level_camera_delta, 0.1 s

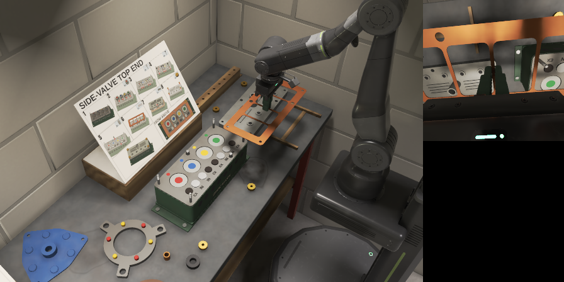R 196 947 1098, 0 100 0, -56 1 -83, 6. Base. Camera 1149, 0 71 70, 100 0 0

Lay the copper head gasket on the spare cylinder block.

R460505467500500501494 B500500500
